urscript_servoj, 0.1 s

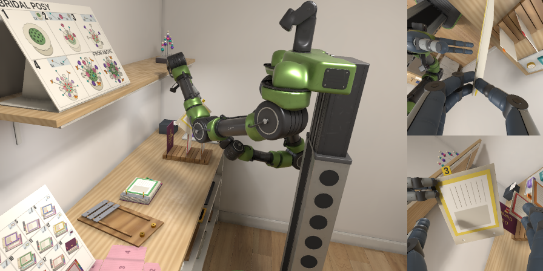R joints -27 -33 138 -124 -44 -126, 413 -275 300, 67 -73 10, -42 -48 -77, 126, tips 0 -81 142, 12 79 143, -12 80 143. L joints -42 61 78 33 -101 -159, 456 -303 398, -50 -27 -82, 59 -80 -10, 0, tips 0 7 144, 12 -7 145, -12 -8 146. Torso joints 564. Base. Camera 155 1095 760, 17 -92 -36, -98 -20 6
servoj([-0.4697, -0.5710, 2.4130, -2.1694, -0.7726, -2.1963]) # right
rq_move(0) # right
set_thumb([0.000, -0.081, 0.142]) # right
set_index([0.012, 0.079, 0.143]) # right
set_middle([-0.012, 0.080, 0.143]) # right
servoj([-0.7387, 1.0647, 1.3564, 0.5814, -1.7714, -2.7790]) # left
rq_move(255) # left
set_thumb([0.000, 0.007, 0.144]) # left
set_index([0.012, -0.007, 0.145]) # left
set_middle([-0.012, -0.008, 0.146]) # left
set_torso([0.564])
set_base([0.000, 0.000, 0.0000])

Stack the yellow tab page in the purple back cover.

servoj([-0.4960, -0.5288, 2.4105, -2.1124, -0.7450, -2.2690]) # right
set_middle([-0.012, 0.079, 0.143]) # right
servoj([-0.7606, 1.0987, 1.3274, 0.5635, -1.8103, -2.7999]) # left
set_thumb([0.000, -0.014, 0.132]) # left
set_index([0.012, 0.010, 0.136]) # left
set_middle([-0.012, 0.012, 0.135]) # left
set_base([0.000, 0.000, 0.0001])
